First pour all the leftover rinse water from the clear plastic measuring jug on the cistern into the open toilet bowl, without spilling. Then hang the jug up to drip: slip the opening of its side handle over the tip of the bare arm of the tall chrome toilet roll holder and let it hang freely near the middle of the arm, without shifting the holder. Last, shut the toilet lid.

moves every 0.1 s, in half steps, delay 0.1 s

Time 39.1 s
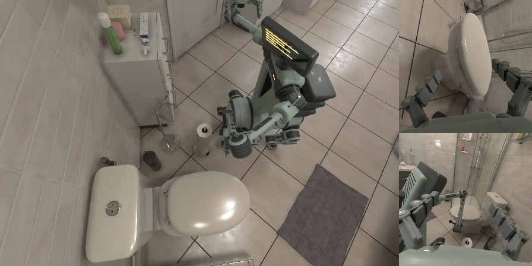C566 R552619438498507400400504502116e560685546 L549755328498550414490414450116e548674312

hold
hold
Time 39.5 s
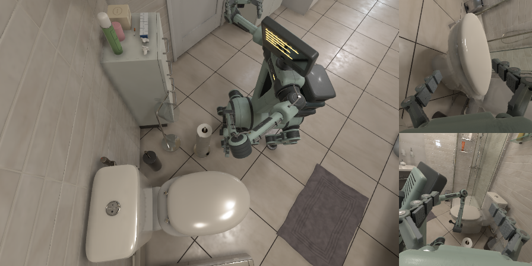C566 R552619438498507400400504502116e560685546 L549755328498550414490414450116e548674312

hold
hold
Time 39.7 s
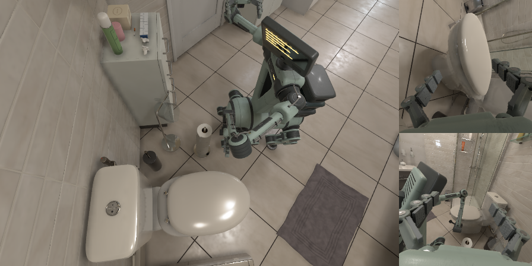C566 R552619438498507400400504502116e560685546 L549755328498550414490414450116e548674312

hold
hold
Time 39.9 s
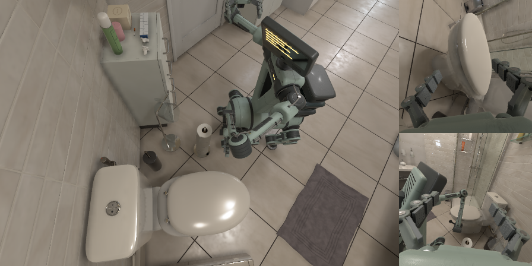C566 R552619438498507400400504502116e560685546 L549755328498550414490414450116e548674312

hold
hold
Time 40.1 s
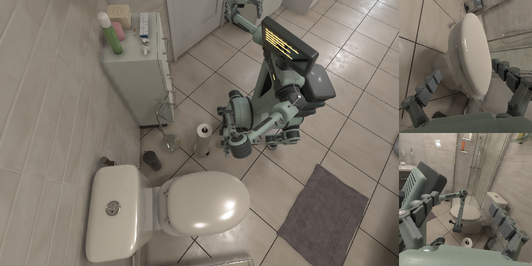C566 R552619438498507400400504502116e560685546 L549755328498550414490414450116e548674312

hold
hold
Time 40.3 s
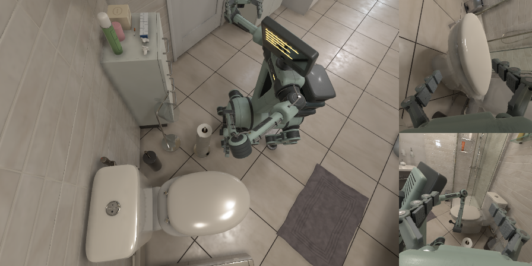C566 R552619438498507400400504502116e560685546 L549755328498550414490414450116e548674312

done
